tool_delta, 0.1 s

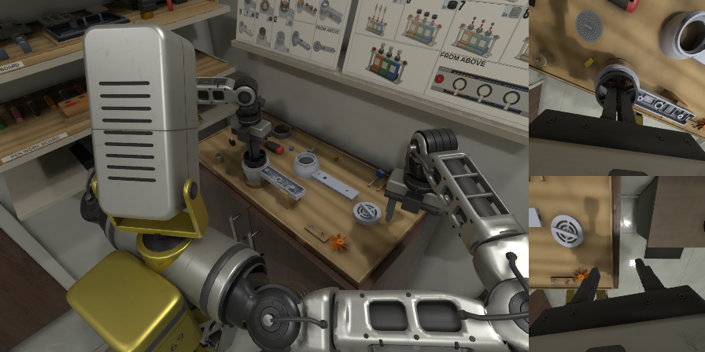R 267 553 433, 0 100 0, 82 0 -57, 63. L -79 566 729, 0 100 0, 82 0 -57, 5. Base. Camera 683, -6 67 74, 100 9 0

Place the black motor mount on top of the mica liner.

L500500506500500500504 B500500500
